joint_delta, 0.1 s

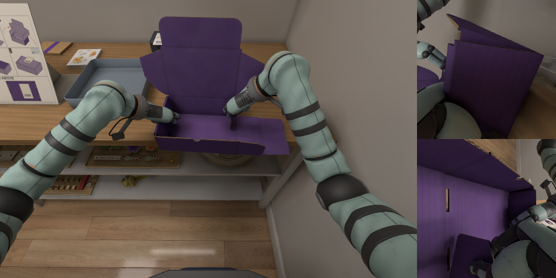R joints 58 19 -11 92 93 -116 -42, 590 -74 894, 55 3 -84, -33 93 -18, 0, tips 19 35 103, 17 44 105, 4 36 102. L joints 50 43 -26 101 89 -75 -37, 584 129 860, 54 -2 -84, 2 100 -1, 9, tips 12 -25 104, 17 -46 102, 3 -47 102. Torso joints 176. Base. Head 0 40. Camera 185 1 1285, 61 0 -79, 0 -100 0

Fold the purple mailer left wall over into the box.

R501498501495497502494500t495532480i498475485m501491493 L488493510492511518459491t500500500i499500500m500500500 B500500500
